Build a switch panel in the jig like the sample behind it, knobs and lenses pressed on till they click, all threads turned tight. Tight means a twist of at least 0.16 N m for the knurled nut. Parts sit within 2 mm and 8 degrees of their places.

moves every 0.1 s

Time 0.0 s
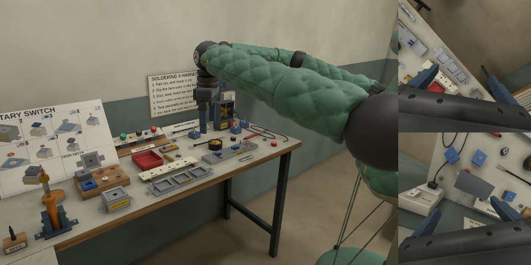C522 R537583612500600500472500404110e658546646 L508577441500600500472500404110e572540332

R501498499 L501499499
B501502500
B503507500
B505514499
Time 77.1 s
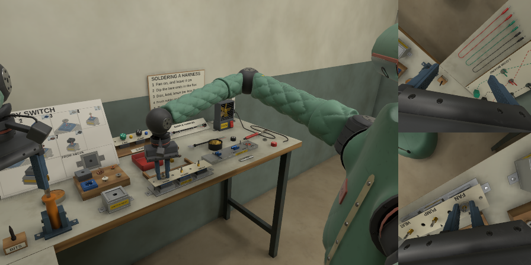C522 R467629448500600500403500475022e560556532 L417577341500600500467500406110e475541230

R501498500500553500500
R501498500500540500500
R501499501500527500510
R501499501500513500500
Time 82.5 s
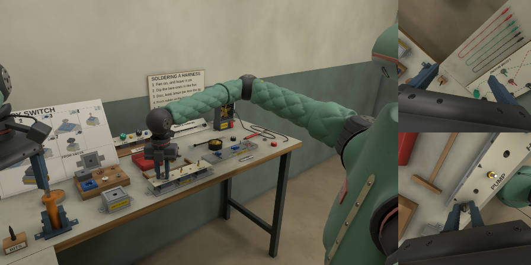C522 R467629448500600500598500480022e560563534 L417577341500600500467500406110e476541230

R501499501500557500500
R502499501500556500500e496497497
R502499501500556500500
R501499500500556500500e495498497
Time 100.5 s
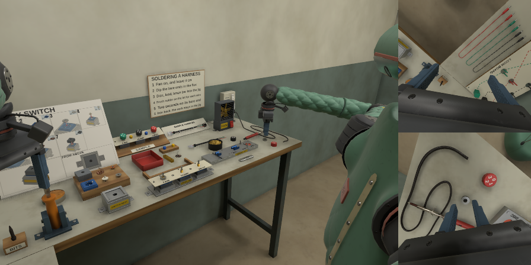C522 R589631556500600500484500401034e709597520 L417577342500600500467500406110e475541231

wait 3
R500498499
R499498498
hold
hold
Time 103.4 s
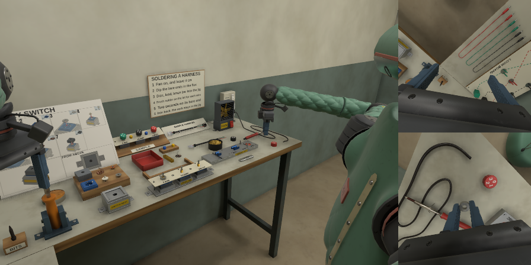C522 R588628555500600500499500400022e708596521 L417577342500600500467500406110e475541231

R484459484500465500500e484483515
R472471473500463500500e476482520
R464482465500462500500e469487523
R462489463500463500500e466491523
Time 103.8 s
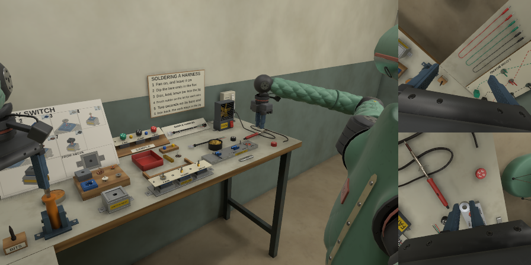C522 R576617544500600500552500414022e700590528 L417577341500600500467500406110e475541231

R462492462500463500500e461490524
R461493462500463501500
R462496462499464500500
R461493462499463500500
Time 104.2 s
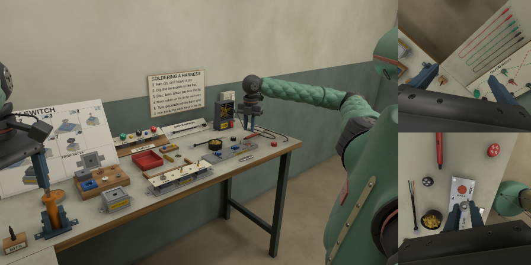C522 R559615528501600500589499455022e685586537 L417577342500600500467500406110e475542231

R461495461500462500500
R462495462500463501500
R462494463500464501500
R461494462500463501500e444484516
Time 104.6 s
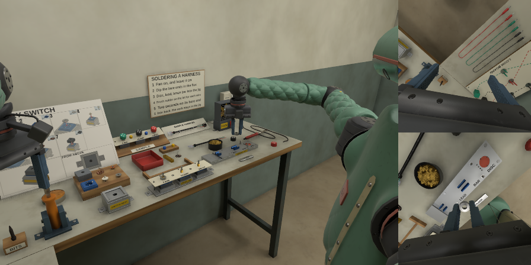C522 R542614512500600500600500508022e664580545 L417577342500600500467500406110e475542231

R462495462499463500500e443483512
R462495462499463500500e441483511
R462494463500464501500e441485508
R461494462500463501500
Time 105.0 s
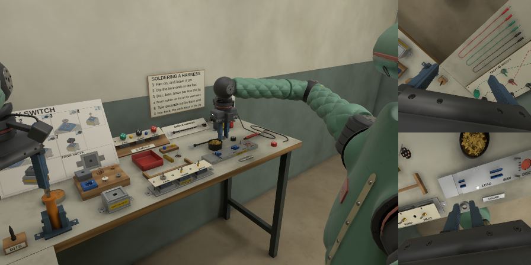C522 R525612497500600500580500560022e641573550 L417577342500600500467500406110e475541231

R461494461500462501500
R462495463500464500500
R462494463500464500500e438487497
R462495462500463501500e438487493
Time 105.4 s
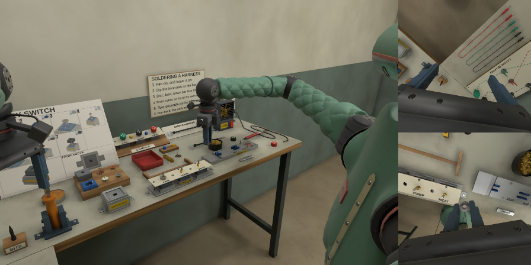C522 R507611481501600500537500593022e615568550 L417577342500600500467500406110e475541231

R462494462499463501500
R462494462499463501500
R462495463500464501500
R465498466500466501500e445495484
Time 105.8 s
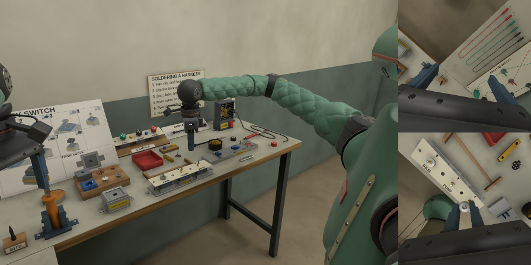C522 R491609465500600500483500599022e591565546 L417577341500600500467500406110e475541230

R472504473500470500500e454498485
R481509482500477500500e469503490
R491512490500487501500
R499510497
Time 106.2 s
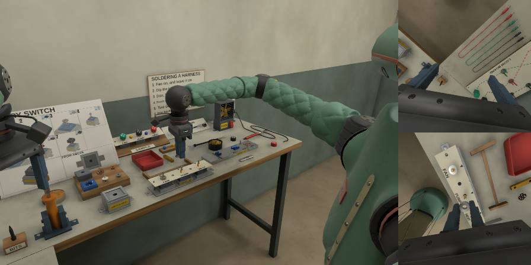C522 R483613459500600500456500590022e578564542 L417577341500600500467500406110e476541230

R502506500
hold
hold
hold
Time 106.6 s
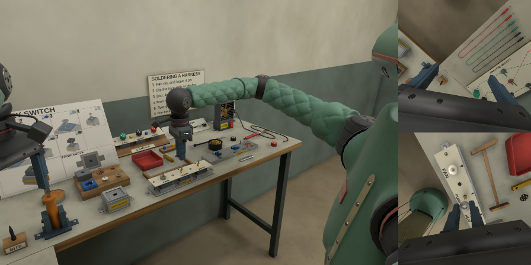C522 R483615459500600500457500590022e578565542 L417577341500600500467500406110e476541230

hold
hold
R502499501
hold
R502499501
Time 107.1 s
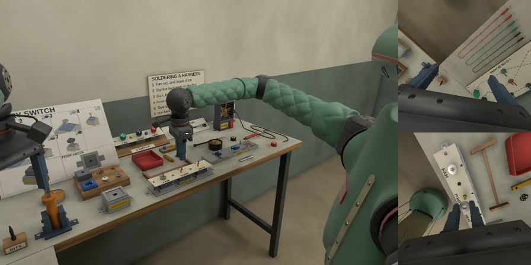C522 R484615459500600500457500590022e578565542 L417577341500600500467500406110e476541230

hold
hold
R501507500
R501516500
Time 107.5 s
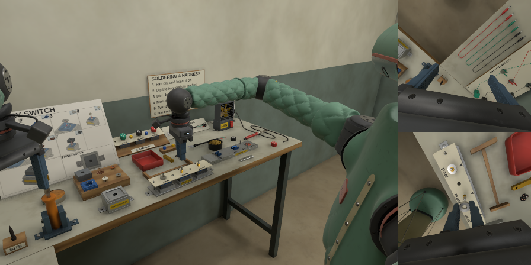C522 R484616459500600500457500590022e579566542 L417577341500600500467500406110e476541230

R501521500
R501522500
R501517501
R501511500
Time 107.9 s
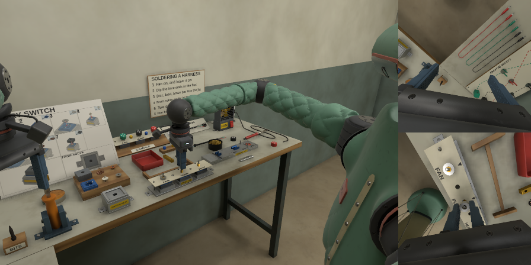C522 R484625459500600500457500590022e578570543 L417577341500600500467500406110e476541230

R501507500e495502498
R501505499
R501503500
R501504500
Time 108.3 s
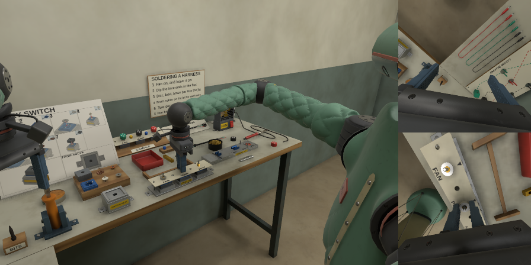C522 R484628459500600500457500590022e578571543 L417577341500600500467500406110e476541230

hold
hold
R501500500500523500500
R501500500500546500500e495502498
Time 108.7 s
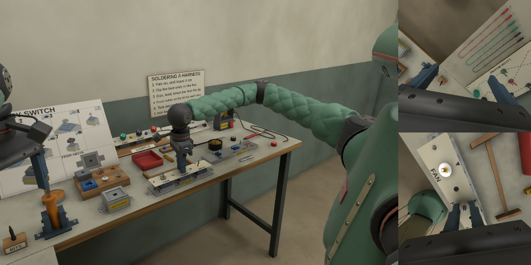C522 R484629459500600500468500595022e578571543 L417577341500600500467500406110e476541230

R501500500500556500500
R501500500500556500500e497499499
R501500500500556500500
R501500500500557500500e495500498
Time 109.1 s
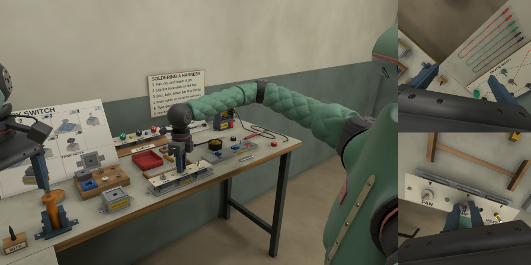C522 R484629459500600500547500588022e578570543 L417578341500600500467500406110e476541230

R501500500500557500500
R501500500500557500500e495500498
R501500500500557500500
R501500500500556500500e497498499
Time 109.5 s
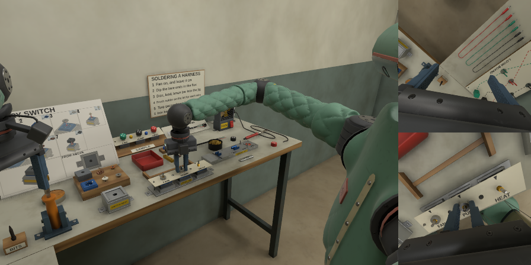C522 R483629459500600500597500524022e578570543 L417577341500600500467500406110e476541230

R501500500500557500500
R501500500500557500500e495500498
R501500500500557500500
R501500500500557500500e495499498
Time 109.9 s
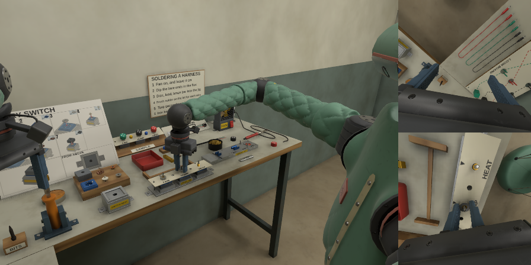C522 R483629459500600500583500444022e578569543 L417577341500600500467500406110e475541230

R501500500500556500500
R501500500500555500500e497498499
R501500500500556500500
R501500500500556500500e497499499
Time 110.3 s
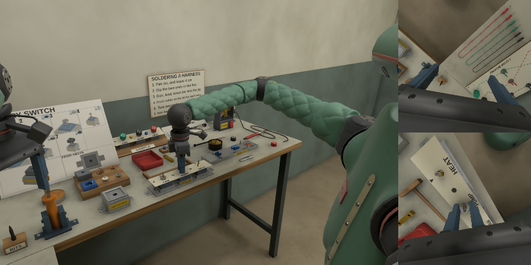C522 R483629459500600500515500401022e578567543 L417577341500600500467500406110e476541230

R501500500500557500500
R501500500500555500500e495500498
R501500500500557500500
R501500500500556500500e495499498
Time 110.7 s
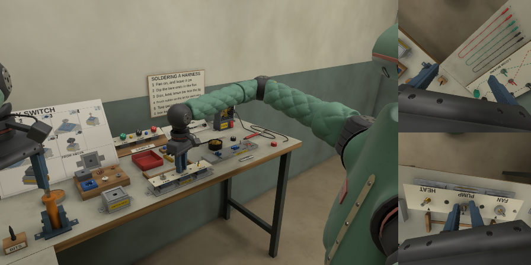C522 R483629459500600500437500422022e578566542 L417577341500600500467500406110e476541230

R501500500500556500500
R501500500500557500500e497498499
R501500500500556500500
R501500500500554500500e494498497
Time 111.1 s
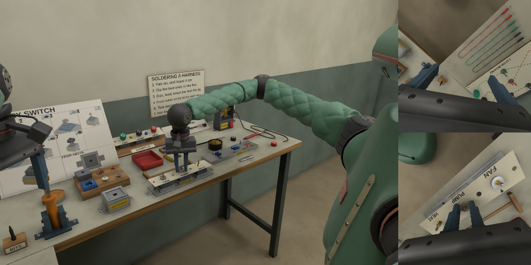C522 R483629459500600500400500494022e579565542 L417577341500600500467500406110e476541230

R501500500500543500500
R501500500500529500510
R501500500500515500500
R501500500500505500500
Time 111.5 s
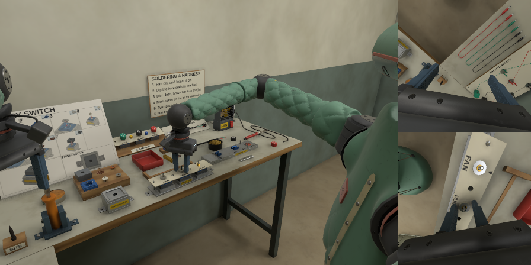C522 R483629459500600500408500539032e579565542 L417577341500600500467500406110e475541230

hold
R502498499500496500500
R501498499500477500500e496501499
R501498500500457500500
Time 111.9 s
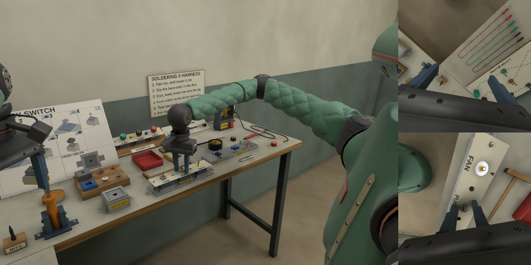C522 R484629459500600500404500528032e579564542 L417577341500600500467500406110e476541230

R501498500500446500500e497504500
R501498500500445500500
R501499500500444500500e494504498
R501499500500445500500
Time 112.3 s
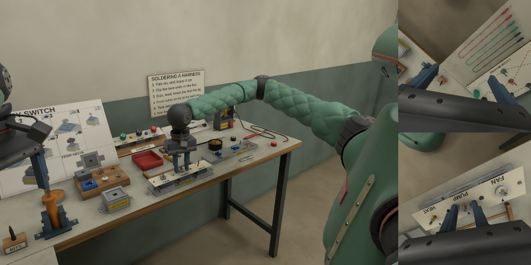C522 R484629459500600500413500450032e578566542 L417577341500600500467500406110e476541230

R501499500499444500500e496504499
R501499500499445500500
R501498500500444501500e495503498
R501498499500443501500
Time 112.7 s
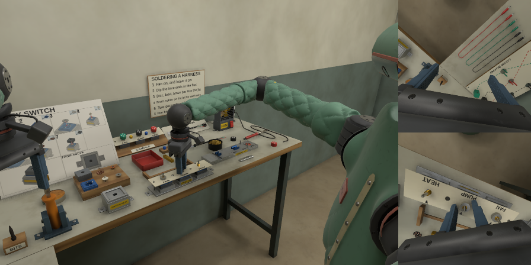C522 R484629459500600500477500403032e579567543 L417577341500600500467500406110e476541230

R501498500500444500500
R501499500500444500500e496504499
R501499500500444500500
R501498500500445501500e495504498
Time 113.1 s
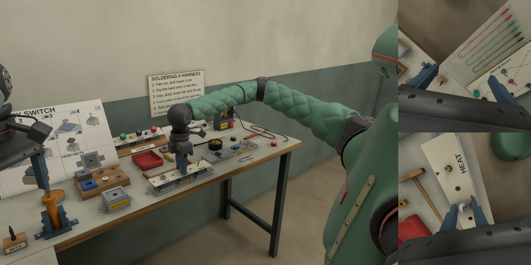C522 R484629459500600500547500412032e579568543 L417577341500600500467500406110e476541230

R501499500500444500500
R501499500500444500500e496502499
R501499500500445500500
R501498500500444501500
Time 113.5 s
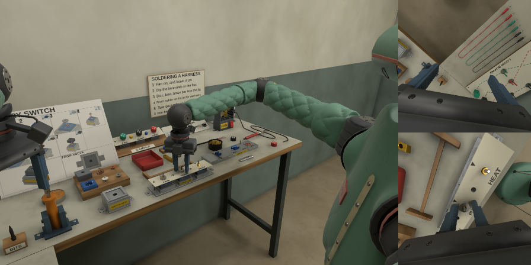C522 R484629459501600500599499485032e578569543 L417578341500600500467500406110e476541230

R501498500500445501500e496505499
R501498500500446500500
R501499499500445500500e494503498
R501500499500445500500
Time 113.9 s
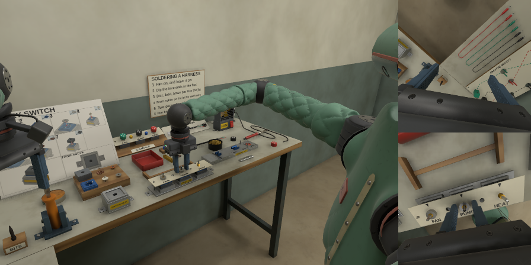C522 R484629459500600500579500562032e578570543 L417577341500600500467500406110e476541230

R501498500500444501500e497503499
R501498500500444500500
R501498500500445500500e496503499
R501499500499448500500
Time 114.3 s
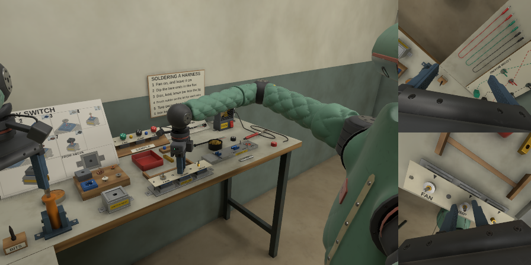C522 R484629459500600500509500600032e578571543 L417577341500600500467500406110e476541230

R501499500500459500500
R501499500500474500468e495501498
R501498500500486500500
R501498500500494500500
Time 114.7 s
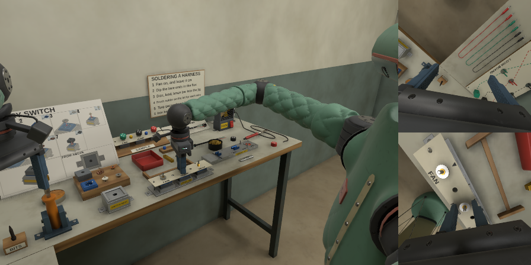C522 R484629459501600500465500594024e578571543 L417577341500600500467500406110e476541230

hold
hold
hold
hold
R501499500500523501500
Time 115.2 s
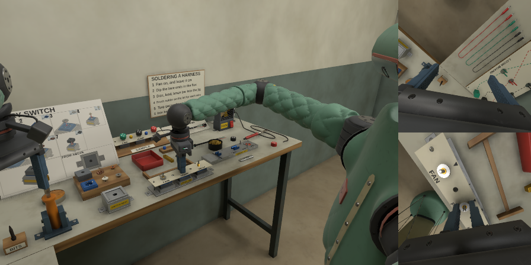C522 R484629459500600500467500595022e578571543 L417577341500600500467500406110e476541230

R501499500500546500500e498501500
R501499500500554500500
R501499500500555500500e494499497
R501499500500556500500
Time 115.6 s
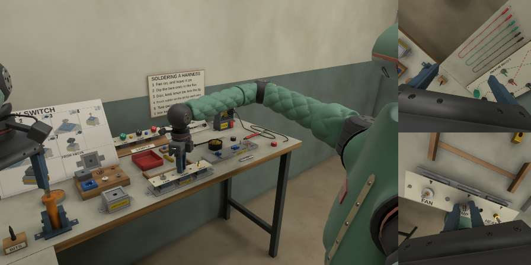C522 R484629459500600500545500589022e578570543 L417577341500600500467500406110e476541230

R501499500500557500500e494499497
R501499500500556500500
R501499500500555500500e496498498
R501499500500555500500
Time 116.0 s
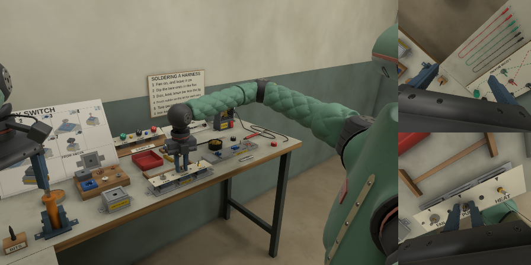C522 R484629459500600500596500527022e579569543 L417577341500600500467500406110e476541230

R501499500500556499500
R501499500500555499500e496499499
R501499500500555500500
R501499500500556500500
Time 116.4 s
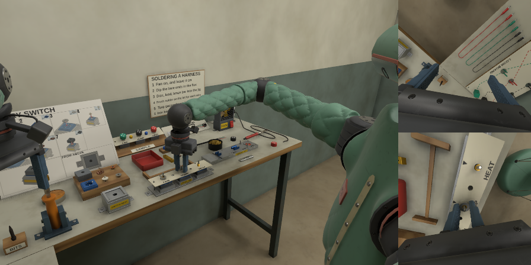C522 R484629459500600500586500448022e579568543 L417577341500600500467500406110e476541230

R501499500500556499500e496499499
R501499500500556499500
R501499500500555500500e495499498
R501499500500557500500
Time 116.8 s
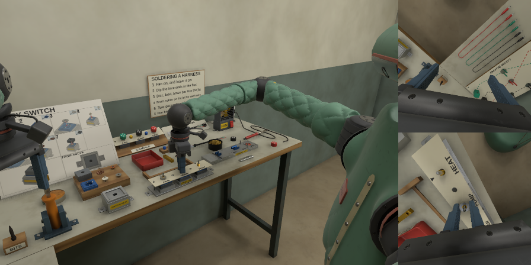C522 R483629459500600500520500402022e579568543 L417577341500600500467500406110e476541230

R501499500500555500500e495499498
R501499500500555500500
R501499500500556500500e497498499
R501499500499556500500
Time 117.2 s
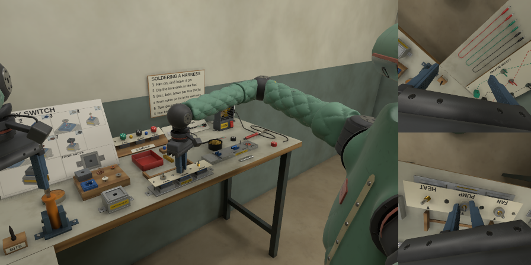C522 R484629459500600500442500419022e579566542 L417577341500600500467500406110e476541230

R501499500500555500500e495499498
R501499500500556500500
R501499499500556500500e495498498
R501499499500557500500
